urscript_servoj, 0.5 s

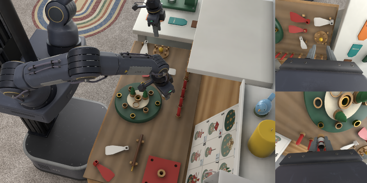R joints -11 63 15 75 -40 45 -2, 578 17 80, 15 15 -98, -73 68 -1, 23. L joints 4 26 -12 103 -19 40 -3, 475 324 156, 14 0 -99, 1 100 0, 36. Torso joints 452. Base. Camera 672 -711 1106, -17 56 -81, 97 25 -3
servoj([-0.1890, 1.0958, 0.2645, 1.3069, -0.6900, 0.7878, -0.0373]) # right
rq_move(201) # right
servoj([0.0703, 0.4511, -0.2060, 1.7930, -0.3277, 0.6998, -0.0484]) # left
rq_move(172) # left
set_torso([0.452])
set_base([0.000, 0.000, 0.0000])

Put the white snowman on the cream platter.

servoj([-0.0206, 0.8179, 0.4012, 1.7458, -0.7122, 0.7394, -0.4031]) # right
rq_move(211) # right
servoj([0.0703, 0.4532, -0.2058, 1.7902, -0.3274, 0.7011, -0.0485]) # left
set_base([0.000, 0.000, -0.0003])
